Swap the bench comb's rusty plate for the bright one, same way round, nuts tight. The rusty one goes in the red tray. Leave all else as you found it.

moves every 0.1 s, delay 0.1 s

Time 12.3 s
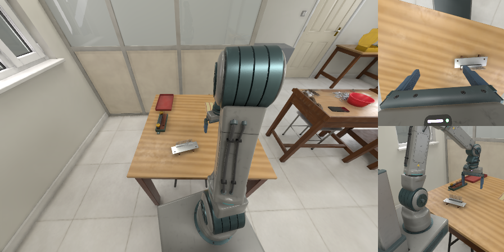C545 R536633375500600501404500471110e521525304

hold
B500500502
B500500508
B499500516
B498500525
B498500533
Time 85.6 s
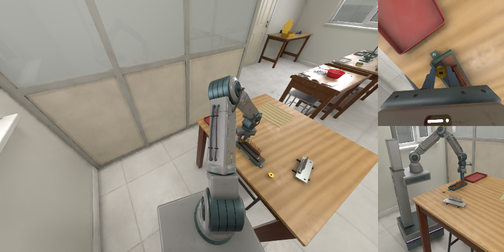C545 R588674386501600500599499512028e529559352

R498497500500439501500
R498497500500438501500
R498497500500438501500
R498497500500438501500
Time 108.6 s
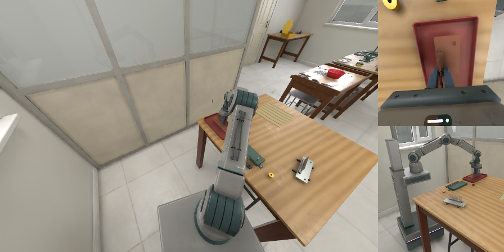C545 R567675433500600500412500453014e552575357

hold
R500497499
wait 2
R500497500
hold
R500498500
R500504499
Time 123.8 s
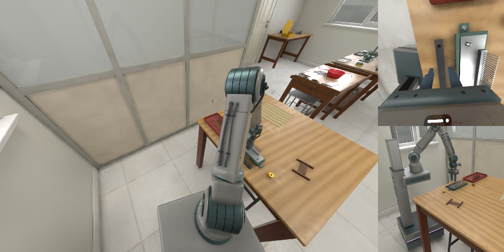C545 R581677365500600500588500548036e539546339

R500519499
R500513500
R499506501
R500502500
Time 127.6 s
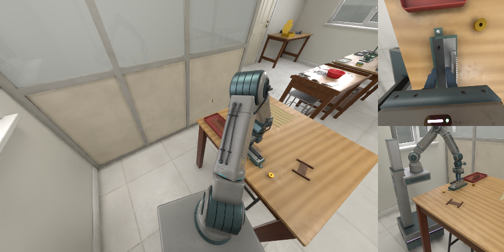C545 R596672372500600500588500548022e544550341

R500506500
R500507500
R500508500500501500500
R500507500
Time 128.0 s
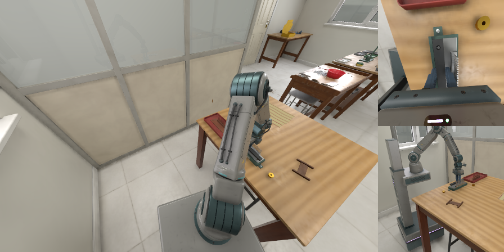C545 R595675373500600500588500548022e545551342

R500504500
R500501500
hold
hold
R500501500
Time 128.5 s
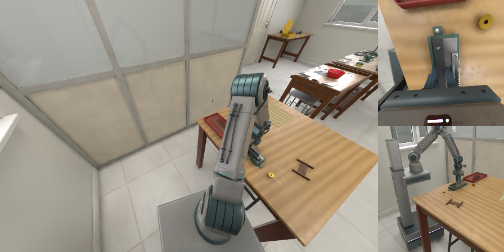C545 R595677373500600500588500547022e545552343

R500504500
R500505500
R500504500
hold
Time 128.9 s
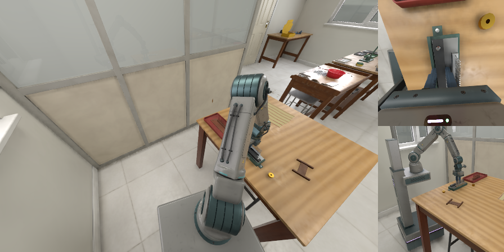C545 R595678373500600500588500547022e546553344

hold
R500501499500500500510
R500501499500500500507
hold
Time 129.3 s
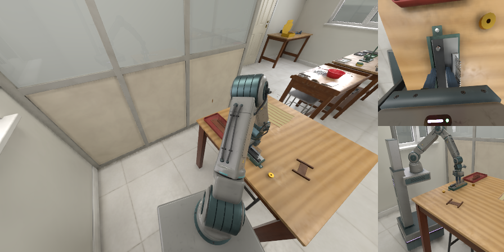C545 R596679373500600500588500547032e546553344

hold
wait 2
R500493500
R500484500
R500471500
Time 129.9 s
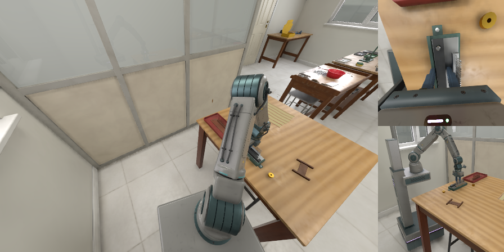C545 R596677372500600500588500547029e545552342

R500463501500497500500
R502464508500485500500
R505472514500470500515
R507485521500456500500
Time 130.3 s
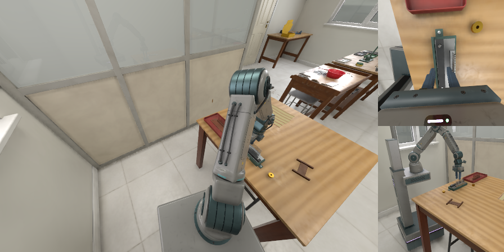C545 R596665374500600500584500554029e542546338

R508494524500448501500
R508499526500444501500
R509500526500443500500
R509501526501443500500
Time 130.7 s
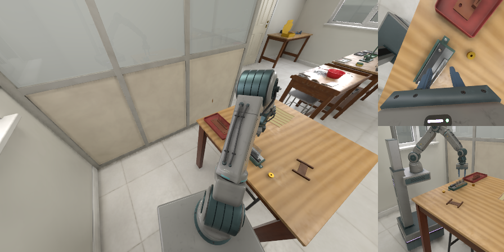C545 R599661383500600500530500595044e548547337

R509501527501444501500
R509500527501444501500
R508500526500444500500
R508501526501443500500
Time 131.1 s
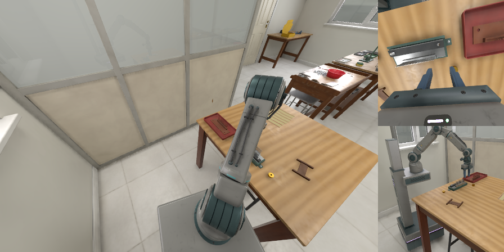C545 R603661394500600500452500588044e556553338

R509503526501444500500
R508510523501449501500
R506517520500457500500
R504523514500470500500
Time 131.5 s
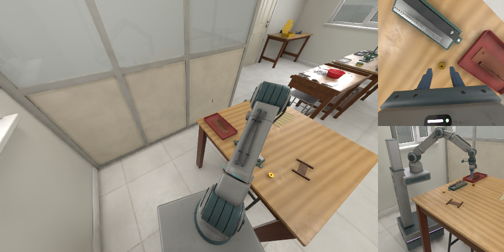C545 R606663404500600500404500529044e565560341

R503525509500482500500
R501523504501491500500
R500519501
R500510500
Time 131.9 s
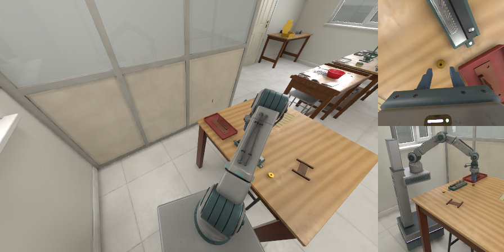C545 R607673409500600500400500497044e569569344

hold
R500500500
hold
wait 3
R500505499500495500500
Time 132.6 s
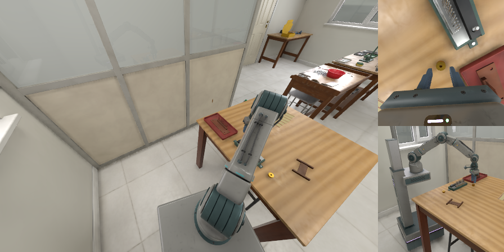C545 R607675409500600500400500498044e570569345

R500511499500490500500
R500518499500489500500
R500520500500491500500
R500517500500494500500
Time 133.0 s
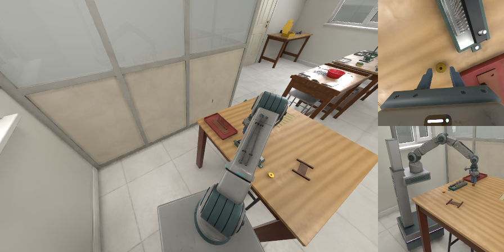C545 R607679408500600500401500487044e571571345

R500512500
R500506500500500500500
hold
hold
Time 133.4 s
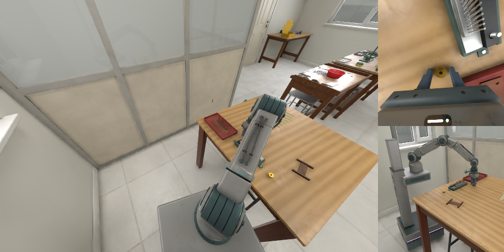C545 R607684408500600500402500482044e572575346

hold
R500500500500500500460
R500500500500500500460
R500500500500500500473
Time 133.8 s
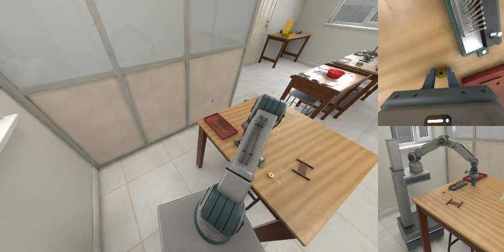C545 R607684408500600500402500482027e572575346

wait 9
R500494501
R500485501
R500472500
R500462499
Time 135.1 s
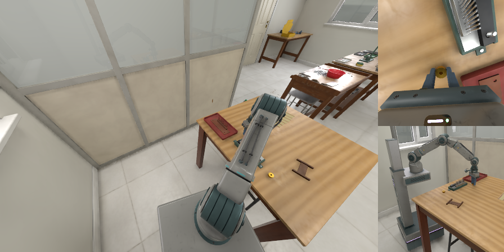C545 R607679408500600500402500482027e571572345

R499455499500496500500
R497455497500490500500
R492467491500473500500
R488482485500457501500
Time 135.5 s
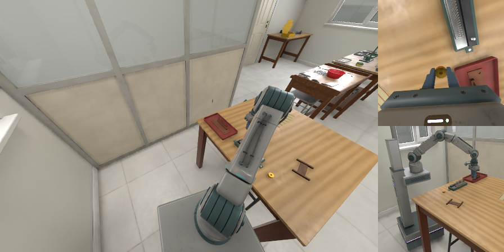C545 R606662407500600500406500466027e569562339

R486494481500448501500
R486498481500445501500e510486478
R485499481500445500500e511488478
R485499481500445500500e510489479
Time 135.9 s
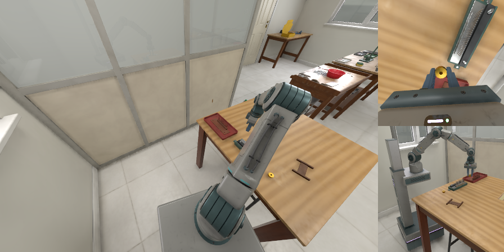C545 R601661400500600500447500415027e571557333

R485500481500445501500
R485500481500445501500
R485500481500445501500
R485499481501445501500
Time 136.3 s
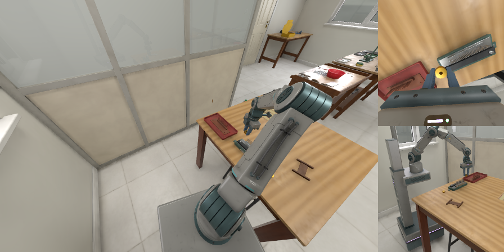C545 R595661392500600500522500403027e575552324

R485500481501445501500
R486503481500447501500
R488509485500457500500
R491515489500469500500
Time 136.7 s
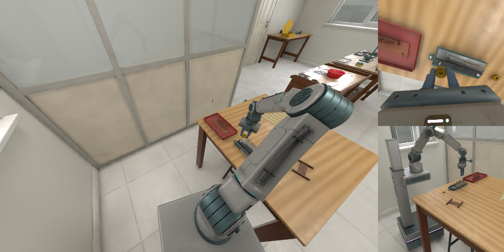C545 R588662384500600500587500450027e580550315

R495517494500482500500
R498515497500492501500
R500509500
R500503500500500500500
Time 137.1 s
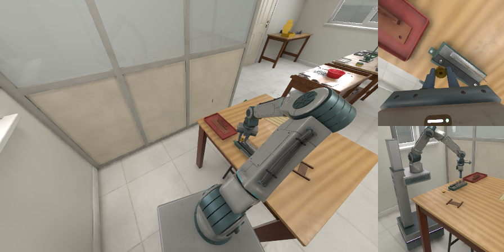C545 R587668382499600500594501465027e582553316

hold
hold
hold
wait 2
R502503504
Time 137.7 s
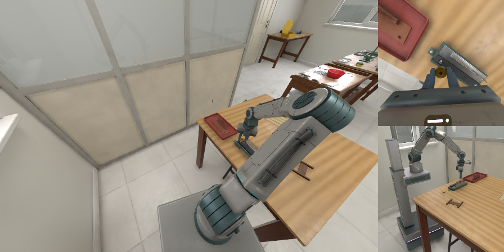C545 R587668383500600500594500465027e582553316

R503506508
R504508509
R503507507
R501507503
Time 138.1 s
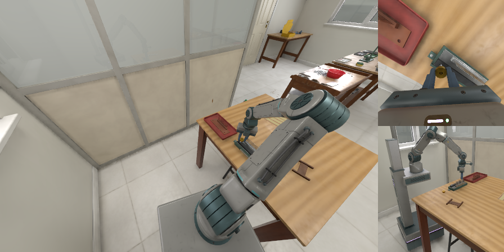C545 R588671386500600500594500465027e583556319

R500507501
R500507500
R500507500
R500505500
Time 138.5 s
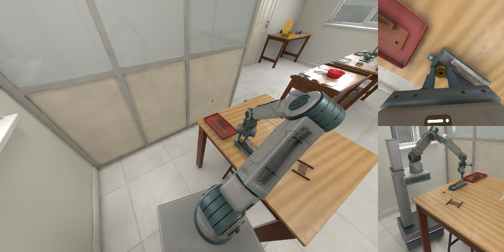C545 R588674386500600500594500465027e584557320

hold
hold
R500503500500513500500
R500503500500528499500
R500503500500544499500
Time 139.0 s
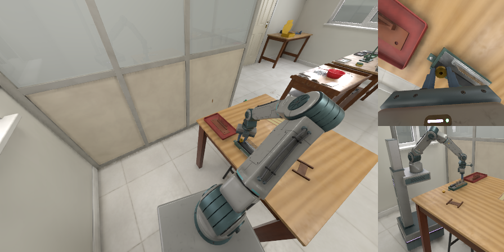C545 R588674386500600500592500460027e583557321

R500502500500555500500
R500502500499561500500
R500502500499562499500
R500502500499562499500
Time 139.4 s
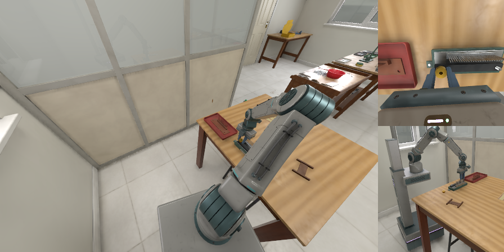C545 R588674386500600500533500406027e575553326

R500502500499562499500
R500502500499562499500
R500502500499562499500
R500502500499562500500
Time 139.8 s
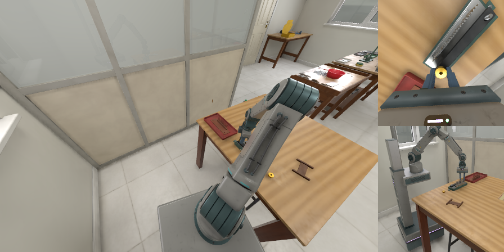C545 R588674386500600500450500414027e567551330

R500502500499562500500
R500502500499562500500
R500502500499562500500
R500502500499562500500
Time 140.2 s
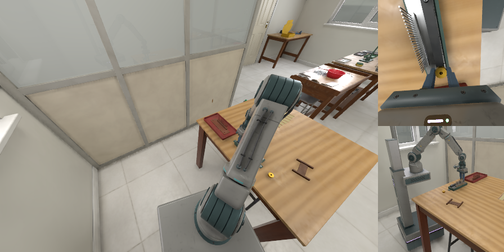C545 R588674386500600500402500482027e559550335

R499502500499562500500
R499502500499562499500
R500502500499562499500
R500502500499562500500
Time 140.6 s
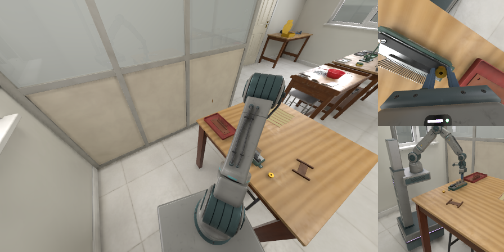C545 R588674386500600500423500564027e550551340

R500502500499562500500
R500502500499562500500
R500502500499562499500
R500502500499562499500
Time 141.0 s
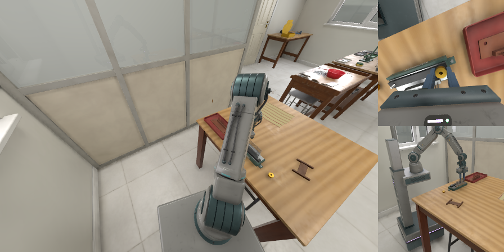C545 R588674386500600500488499599027e545552343

R500502500499562500500
R500502500499562500500
R500502500499562500500
R500502500499563500500
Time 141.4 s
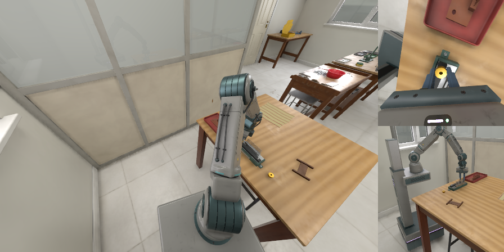C545 R588674386500600501568500574027e536555348

R500502500499563500500
R500502500499562500500
R500502500499560500500
R500502500499551500500
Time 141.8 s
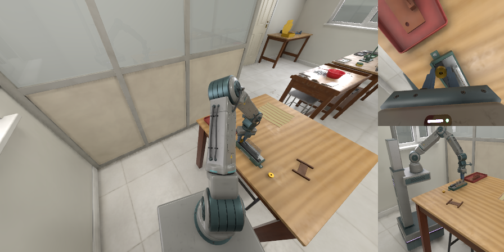C545 R589674386500600501600500496027e529560353

R500502500499539500500
R500502500499522500500
R500502500499509500500
hold
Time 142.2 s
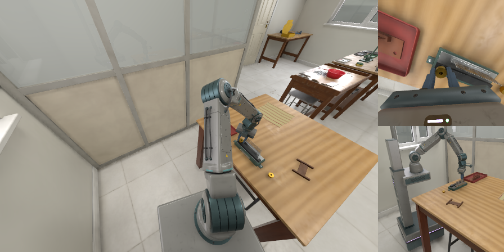C545 R589674386500600500582500443027e524564356

hold
R500501500500500500510
R500501500500498500500
R500500500500487500500
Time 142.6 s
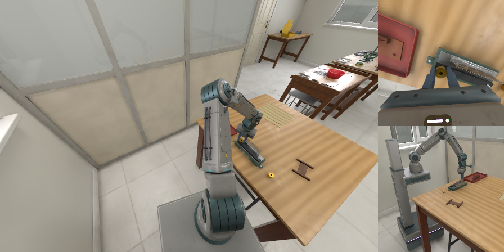C545 R589674386500600500582500442037e524564356

R500499499500473500500
R500499499500457500500
R500500500500446500500
R500500500500440501500
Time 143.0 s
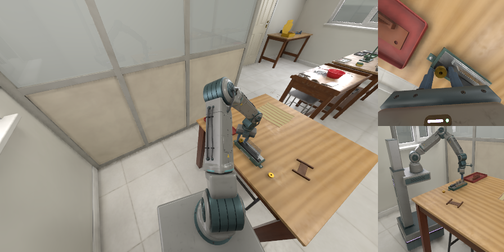C545 R589674386500600500599500484037e528560353

R500500500500439501500
R500500500500439501500
R500500500501439500500
R500500500501439500500
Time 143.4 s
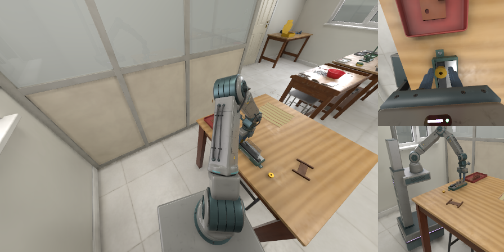C545 R588674386500600499577500564037e536556348

R500499500500439501500
R500500500500439501500
R500500500500439501500
R500500499500439501500
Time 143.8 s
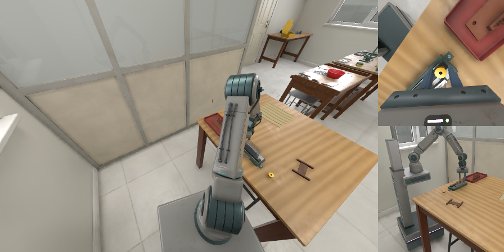C545 R589674386500600500500500600037e544553344

R500499500501439500500
R500500500501439500500
R499500500500439501500
R500500500500439501500
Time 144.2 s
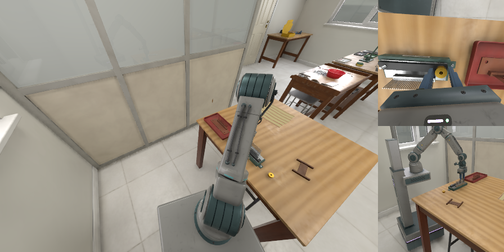C545 R588674386500600500424500565037e552551339

R500500500500440501500
R500500499500440500500
R500500500500439500500
R500500500501439501500
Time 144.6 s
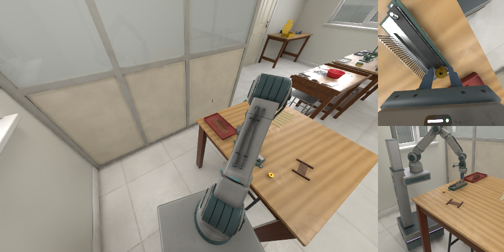C545 R588674386500600500400500495037e558550336

R500500500501439501500
R500500500500439501500
R500500500500439500500
R500500500500439500500
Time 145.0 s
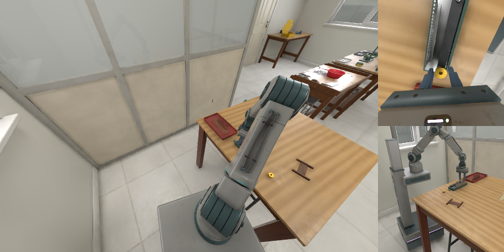C545 R588674386500600500448500414037e568551330

R500500499500439501500
R500500500500439501500
R500500500501439501500
R500500500501439501500
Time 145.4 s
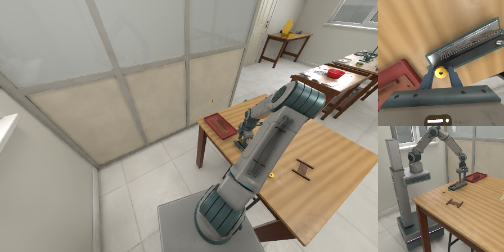C545 R588674386500600499521499402037e574553326

R500500500500441501500
R500500500500450500500
R500500500501462500500
R500500500500479500500
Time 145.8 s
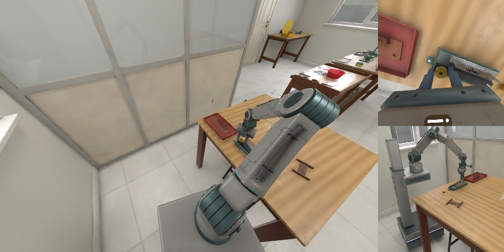C545 R588674386500600500586500448037e582556322

R500500500500493500463
R499500501500499500500
hold
hold
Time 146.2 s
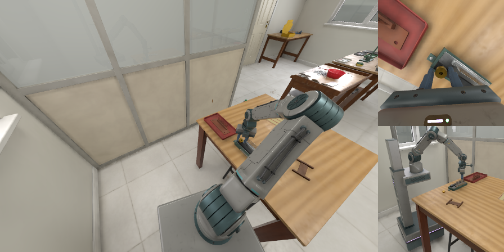C545 R588674386500600500594500465037e583557321

hold
hold
hold
hold
R500500500500513500500
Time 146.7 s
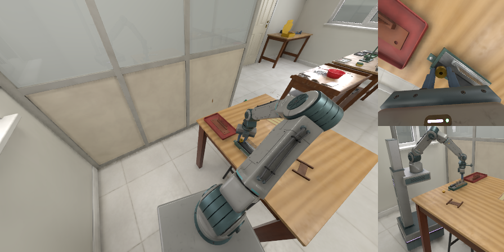C545 R588674386500600500594500465028e583557321

R500500500500528500500
R500501500500544500500
R500501500500555500500
R500501500500560499500
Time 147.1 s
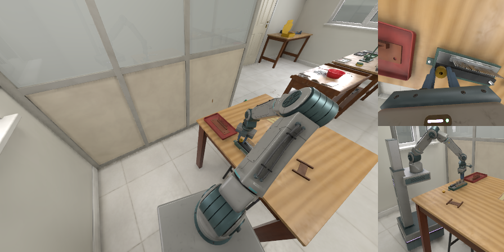C545 R588674386500600500561500421028e578555324

R500501500499561499500
R500501500499561499500
R500501500499561499500
R500501500499561499500
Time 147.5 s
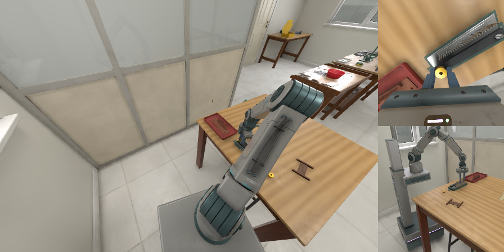C545 R588674386500600500479500402028e570552328

R499501500499561500500
R499501500499561500500
R500501500499561500500
R500501500499561500500
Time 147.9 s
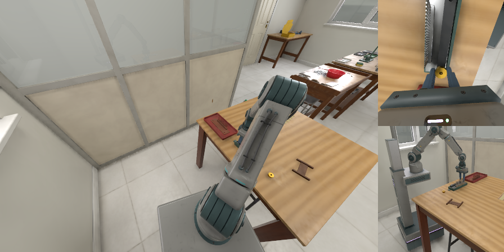C545 R588674386500600501412500453028e562550333

R500501500499561500500
R500501500499561500500
R500501500499561500500
R500501500499561500500
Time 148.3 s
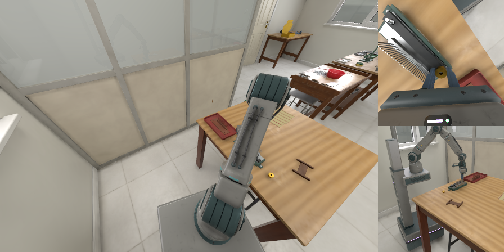C545 R588674386500600500403500526028e556550336

R500501500499561499500
R500501500499561499500
R500501500499561499500
R500501500499561499500
